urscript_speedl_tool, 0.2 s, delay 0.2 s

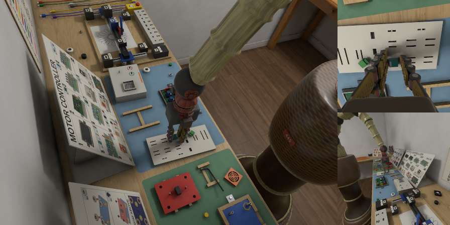R 98 716 412, 0 100 0, -95 0 -31, 27. Base. Camera 755, 8 81 58, 99 -10 0

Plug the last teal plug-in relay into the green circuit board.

speedl(in_tool([0.000, 0.000, 0.000, 0.00, 0.00, 0.00]), a=5)
rq_move(238)
set_base([0.000, 0.000, 0.00])
